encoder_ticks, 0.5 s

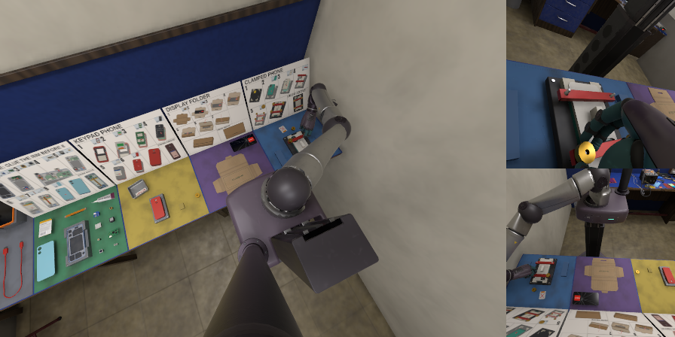R joints 64 106 76 35 99 -107 10, 396 -387 59, -3 2 -100, -79 61 4, 21, tips 15 29 124, 24 66 126, 7 63 126, -10 43 56, -22 41 51. Torso joints 876. Base. Camera -6 129 933, 33 -14 -93, -39 -92 0
2773,3259,2914,2448,3169,829,2164,21,15,29,124,24,66,126,7,63,126,-10,43,56,-22,41,51,876,0,0,2048

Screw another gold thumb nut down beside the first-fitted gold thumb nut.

2824,3162,2734,2832,2914,968,1775,39,15,20,125,24,75,125,6,74,125,-10,41,61,-21,39,58,875,0,0,2048
